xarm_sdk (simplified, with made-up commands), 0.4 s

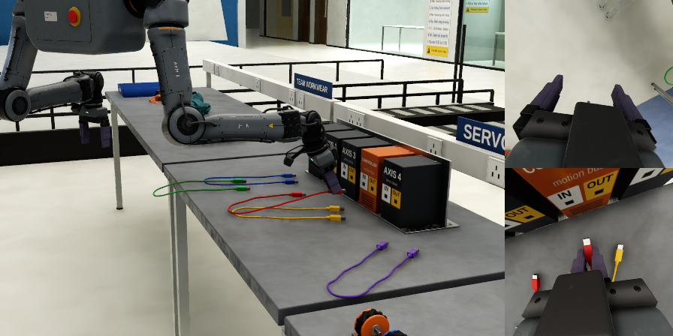R 373 -567 75, 31 -29 -91, -68 -73 0, 15. L 252 301 123, 0 0 -100, 0 -100 0, 94. Base. Camera -1152 -1352 587, 79 56 -26, 57 -82 0
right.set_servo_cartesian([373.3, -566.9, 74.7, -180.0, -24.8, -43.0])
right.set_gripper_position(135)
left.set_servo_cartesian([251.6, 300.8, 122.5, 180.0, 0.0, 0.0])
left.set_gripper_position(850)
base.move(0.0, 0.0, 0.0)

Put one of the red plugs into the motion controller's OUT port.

right.set_servo_cartesian([385.8, -632.1, 86.1, -180.3, -25.0, -36.4])
right.set_gripper_position(0)
left.set_servo_cartesian([251.6, 300.7, 122.4, 180.0, 0.0, 0.0])
base.move(-0.1, 0.1, 0.0)
